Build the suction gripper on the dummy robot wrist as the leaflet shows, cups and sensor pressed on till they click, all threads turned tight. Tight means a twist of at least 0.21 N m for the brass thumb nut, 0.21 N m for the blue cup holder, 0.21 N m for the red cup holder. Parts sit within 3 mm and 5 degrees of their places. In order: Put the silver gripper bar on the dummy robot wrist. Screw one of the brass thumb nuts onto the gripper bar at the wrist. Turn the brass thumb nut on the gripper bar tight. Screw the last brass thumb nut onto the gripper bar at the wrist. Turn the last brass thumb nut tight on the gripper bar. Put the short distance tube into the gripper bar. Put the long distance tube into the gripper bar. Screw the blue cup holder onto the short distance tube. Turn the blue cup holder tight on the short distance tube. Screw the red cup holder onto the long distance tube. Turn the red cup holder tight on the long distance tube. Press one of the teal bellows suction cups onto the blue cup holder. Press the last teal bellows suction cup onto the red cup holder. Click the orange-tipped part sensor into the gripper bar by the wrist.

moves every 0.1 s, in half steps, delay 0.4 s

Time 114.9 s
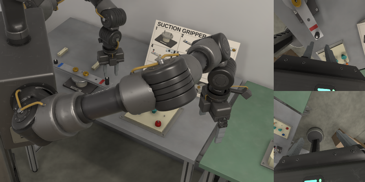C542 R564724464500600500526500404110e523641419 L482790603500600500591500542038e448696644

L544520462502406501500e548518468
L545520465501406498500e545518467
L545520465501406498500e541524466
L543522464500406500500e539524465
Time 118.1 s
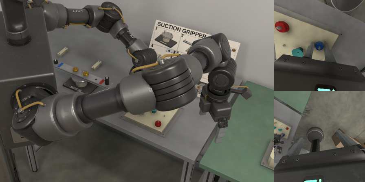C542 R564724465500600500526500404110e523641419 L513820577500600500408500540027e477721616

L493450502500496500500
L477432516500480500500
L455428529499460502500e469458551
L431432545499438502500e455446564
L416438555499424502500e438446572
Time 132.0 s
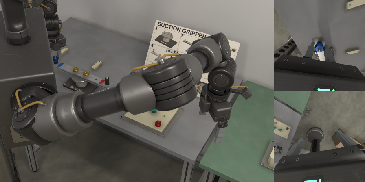C542 R564724465500600500526500404110e523641419 L410803645500600500585500553036e370686645

L500500500500380500500
L500500500500374500500e491502495
L500500500502372501500
L498498499502372501500
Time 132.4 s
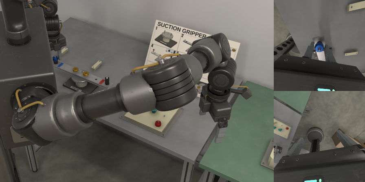C542 R564724465500600500526500404110e523641419 L410803645500600500576500564034e370686646

L500498500500374500500e494504498
L500500500500374500500
L502500501500374500500
L500500500500374500500e496504499
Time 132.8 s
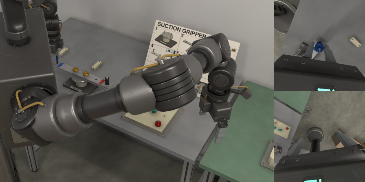C542 R564724465500600500526500404110e523641419 L410803645500600500488500599034e369687645

L500500500500372500500
L500500500500372500500
L501500498499372502500e496506499
L501500498499374502500
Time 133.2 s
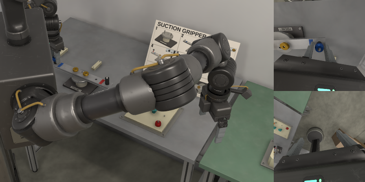C542 R564724465500600500526500404110e523641419 L410803645500600500422500562034e369687645

L500500500500374500500
L498500499500374500500e493502496
L498498499500374500500
L500498500500374500500e492506498
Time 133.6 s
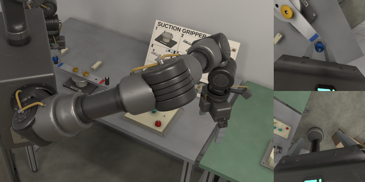C542 R564724465500600500526500404110e523641419 L410803645500600500403500477034e368688645

L500500500499374502500
L500500500499376502500
L502500501500372500500e497506497
L501500498500372500500
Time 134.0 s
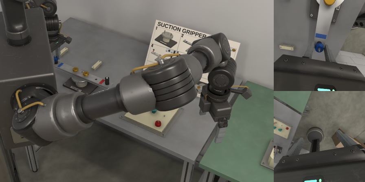C542 R564724465500600500526500404110e523641419 L410803645501600500468500405034e366689644

L501500498500374500500e493508496
L500500500500384500466
L500500500500424500500
L500500500500470500500
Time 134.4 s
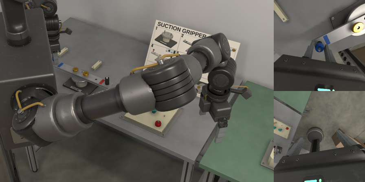C542 R564724465500600500526500404110e523641419 L410803645500600500545500411034e366690644

L500500500500494500500
hold
hold
L500500500500550500500
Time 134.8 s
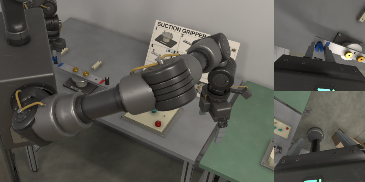C542 R564724465500600500526500404110e523641419 L410803645500600500594500466027e365691643

L500500500500600500500e500498500
L500500500500624500500
L500500500500626500500
L500500500500628500500e504496499
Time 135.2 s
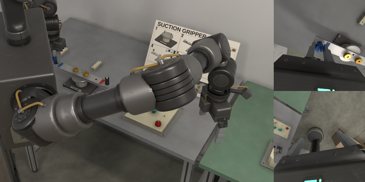C542 R564724465500600500526500404110e523641419 L410803645500600500591500458027e366690643

L500500500500626500500
L500500500500626500500
L500500500500626500500
L500500500500628500500e501496502
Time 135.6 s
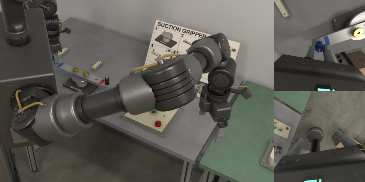C542 R564724465500600500526500404110e523641419 L410803645500600500535500406027e366690644

L500500500500628500500
L500500500500628500500
L500500500500628500500e499498502
L500500500500626500500
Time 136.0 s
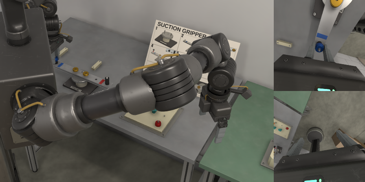C542 R564724465500600500526500404110e523641419 L410803645500600500439500420027e367688644

L501500498500626500500
L500500500500626500500
L500500500500626500500e503498503
L500500500500626500500
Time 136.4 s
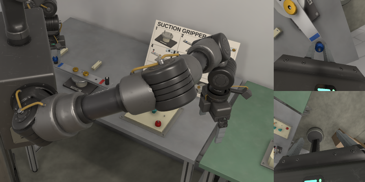C542 R564724465500600500526500404110e523641419 L410803645500600500400500499027e368688645

L500500500500626500500
L500500500500628500500e501502502
L500500500500626500500
L500500500500626500500
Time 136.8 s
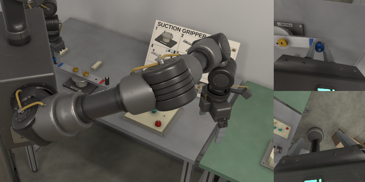C542 R564724465500600500526500404110e523641419 L410803645500600500428500570027e369687645

L500500500500626500500
L500500500500626500500e500496500
L500500500500618500500
L500500500500576500500
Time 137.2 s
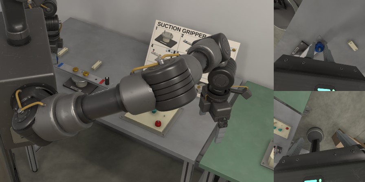C542 R564724465500600500526500404110e523641419 L410803645500600500522500598027e370686645

hold
hold
L500500500500500500500
hold
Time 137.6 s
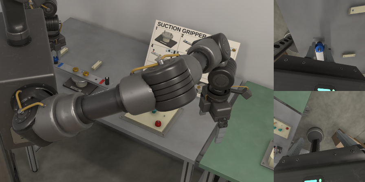C542 R564724465500600500526500404110e523641419 L410803645500600500581500559027e370686645

L500500500500500500510
L500500500500500500507
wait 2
L501498498500474500500
L501498498500426500500
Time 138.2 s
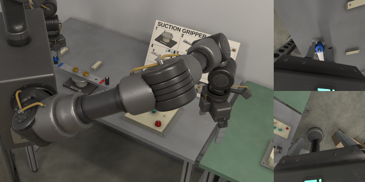C542 R564724465500600500526500404110e523641419 L410803645500600500584500554028e370686646

L500500500500390500500e492504498
L500500500500374500500
L500500500500372500500
L498500499499374502500
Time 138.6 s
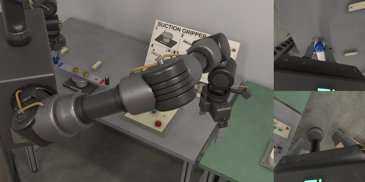C542 R564724465500600500526500404110e523641419 L410803645500600500577500564034e370686646

L500500500500374500500e494506498
L500500500500372500500
L499500498500372500500
L499500498500372500500e496502499
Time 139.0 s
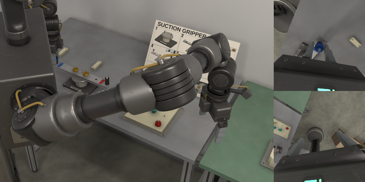C542 R564724465500600500526500404110e523641419 L410803645500600500500500600034e370686645

L500500500500376500500
L502498501500374500500e494508500
L500498500499374502500
L500500500500374500500
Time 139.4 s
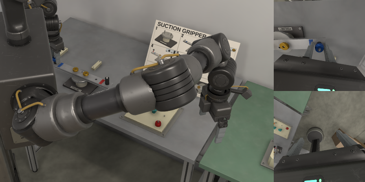C542 R564724465500600500526500404110e523641419 L410803645500600500421500562034e369687645

L500500500500374500500e496504501
L500500500500374500500
L500500500499372502500e494508498
L498500499499374502500
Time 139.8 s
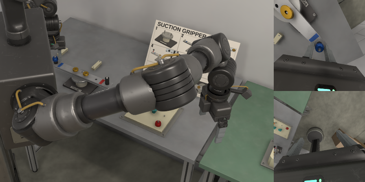C542 R564724465500600500526500404110e523641419 L410803645500600500403500477034e368688645

L500500500500374500500
L498500499500374500500e495504496
L501500498500374500500
L501498498500374500500
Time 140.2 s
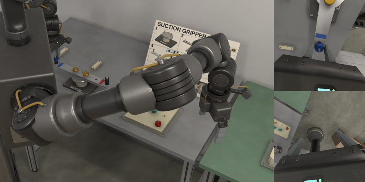C542 R564724465500600500526500404110e523641419 L410803645500600500468500405034e367689644

L500498500500374500500e497508495
L500500500500374500500
L502500501500400500466
L500500500500450500500
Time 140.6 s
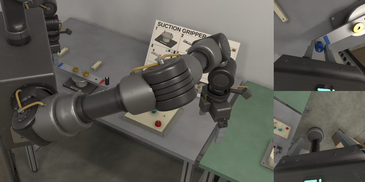C542 R564724465500600500526500404110e523641419 L410803645500600500545500411034e366690644

L500500500
hold
hold
hold
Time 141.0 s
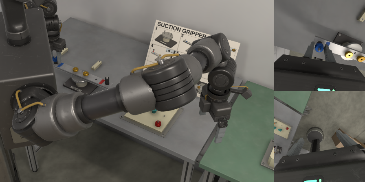C542 R564724465500600500526500404110e523641419 L410803645500600500595500468028e366691643

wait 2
L501500498500550500500e498500499
L501500498500600500500
L501500498500624500500
L501500498500628500500e504496501
L501500498500626500500
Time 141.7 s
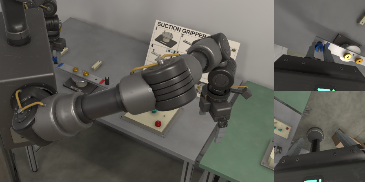C542 R564724465500600500526500404110e523641419 L410803645500600500595500469027e366691643

L501500498500626500500
L500500500500626500500e502496501
L500500500500626500500
L500500500500626500500
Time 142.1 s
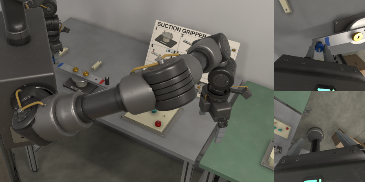C542 R564724465500600500526500404110e523641419 L410803645500600500535500406027e366690644

L500500500500628500500e503496503
L500500500500626500500
L500500500500626500500
L500500500500626500500e503496503
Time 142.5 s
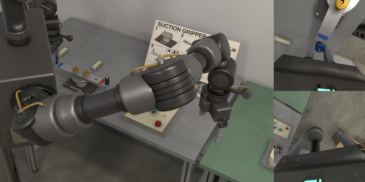C542 R564724465500600500526500404110e523641419 L410803645500600500459500409027e367689644

L500500500500626500500
L500500500500628500500
L500500500500628500500e499500502
L500500500500626500500
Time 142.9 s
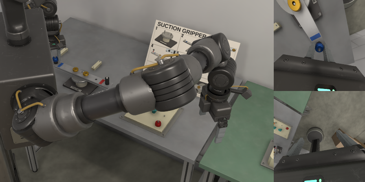C542 R564724465500600500526500404110e523641419 L410803645500600500403500476027e368688645

L500500500500626500500
L500500500500628500500
L500500500500628500500e501500502
L500500500500628500500
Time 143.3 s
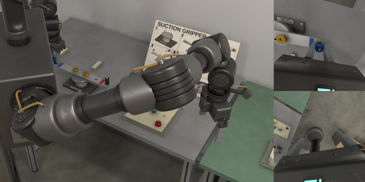C542 R564724465500600500526500404110e523641419 L410803645500600500421500561027e369687645

L501500498500626500500
L501500498500626500500
L501500498500618500500e500498500
L501500498500576500500
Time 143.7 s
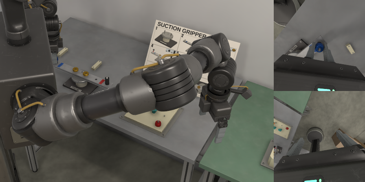C542 R564724465500600500526500404110e523641419 L410803645500600500499500600027e369687645

L501500498500530500500
hold
hold
L501500498500500500510
